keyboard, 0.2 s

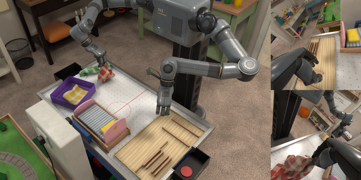R -234 881 1161, 2 100 0, 90 -2 -43, 0, tips 16 37 125, 24 53 125, 6 53 127, -13 48 121. L 83 911 823, -6 97 23, 9 -22 97, 35, tips 17 -21 124, 26 -73 125, 6 -72 125, -15 -73 121. Base. Camera 1070, -3 69 72, 100 4 0

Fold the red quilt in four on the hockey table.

R> d1 r15 s1 e2 l1 L> a2 r4 w3 i1 e6 j3
